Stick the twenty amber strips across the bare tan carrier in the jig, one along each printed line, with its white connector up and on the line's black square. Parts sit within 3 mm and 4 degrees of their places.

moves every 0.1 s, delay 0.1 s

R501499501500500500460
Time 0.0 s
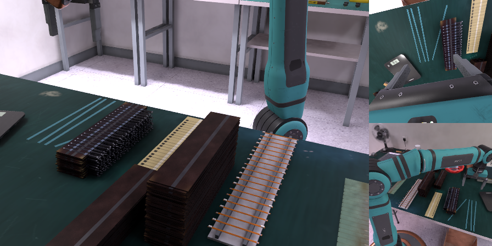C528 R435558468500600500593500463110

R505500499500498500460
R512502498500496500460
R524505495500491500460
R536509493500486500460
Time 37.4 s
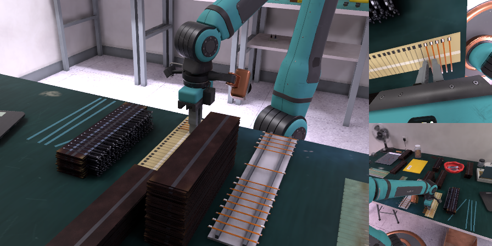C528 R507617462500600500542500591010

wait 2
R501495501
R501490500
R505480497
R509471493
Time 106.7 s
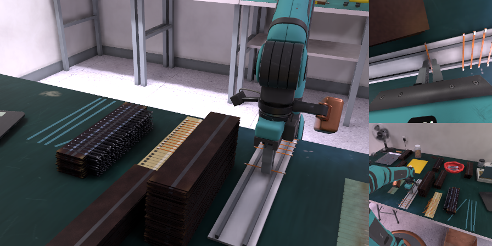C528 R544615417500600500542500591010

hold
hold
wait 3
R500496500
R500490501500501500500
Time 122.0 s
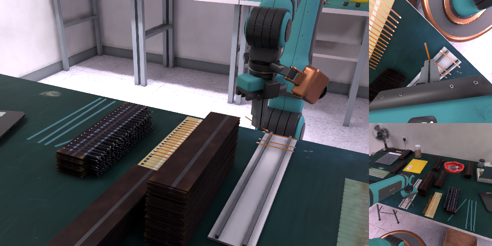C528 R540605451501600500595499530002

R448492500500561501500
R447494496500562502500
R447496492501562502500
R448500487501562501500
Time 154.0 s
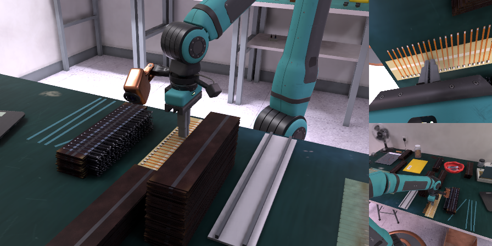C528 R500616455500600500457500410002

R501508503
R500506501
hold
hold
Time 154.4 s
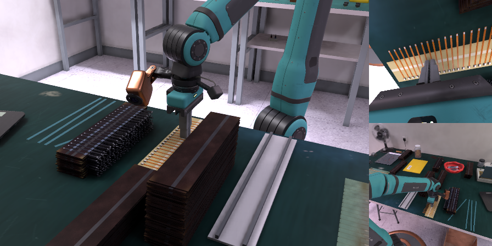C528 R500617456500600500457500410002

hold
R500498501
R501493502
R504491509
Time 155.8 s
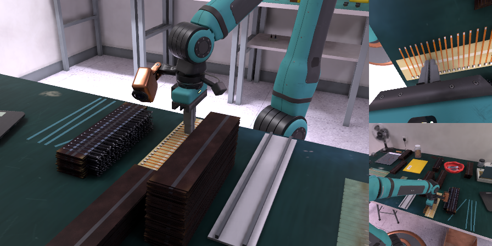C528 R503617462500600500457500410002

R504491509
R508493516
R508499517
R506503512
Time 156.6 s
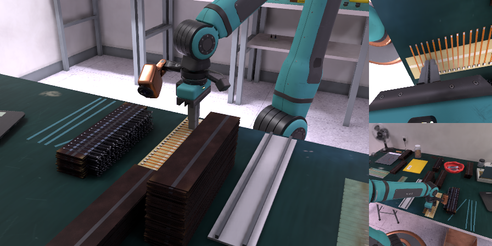C528 R506617467500600500457500410002

hold
R500498501
R501493502
R504491509
R508493516
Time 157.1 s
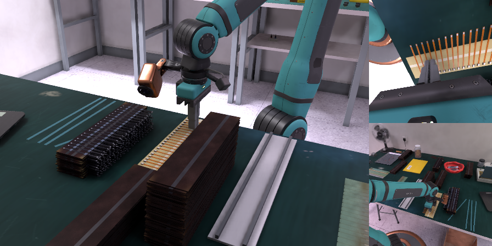C528 R506616468500600500457500410002

R508499516
R506503512
R503507506
R501509503
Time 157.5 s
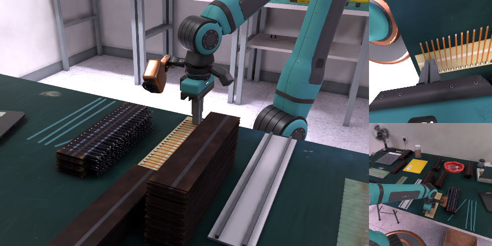C528 R508617473500600500457500410002

hold
hold
hold
R500498501
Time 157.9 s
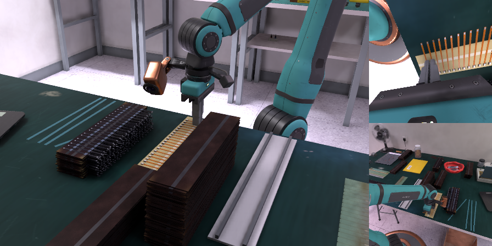C528 R508617473500600500457500410002

R500491500
R499476499
R498462496
R497452491
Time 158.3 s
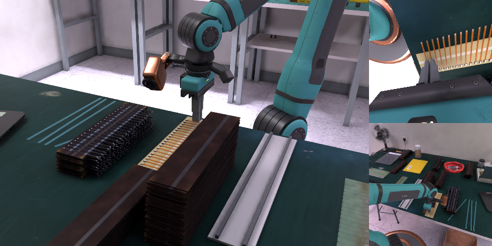C528 R508610472500600500457500410002

R495446485500500500540
R493445480500500500540
R492448478500500500540
R493455480500500500540
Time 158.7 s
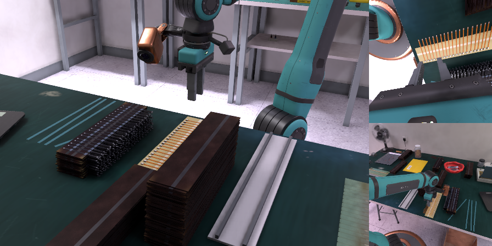C528 R506590465500600500457500410052

R494462483500500499528
R496473488
R497483492499500500500
R499492497
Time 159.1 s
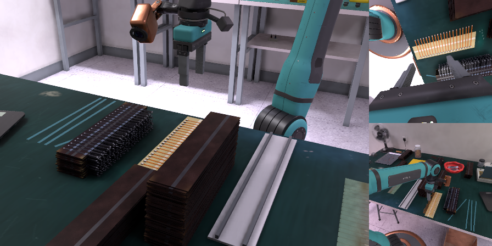C528 R504579460500600500457500410080

R500496500
hold
hold
hold
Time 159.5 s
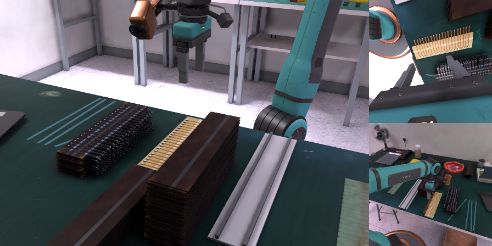C528 R504578460500600500457500410080

hold
hold
hold
hold
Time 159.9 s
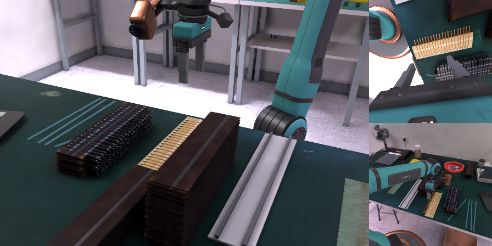C528 R504578460500600500457500410080

hold
hold
hold
hold
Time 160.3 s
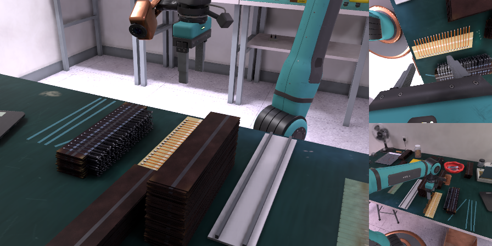C528 R504578460500600500457500410080

done
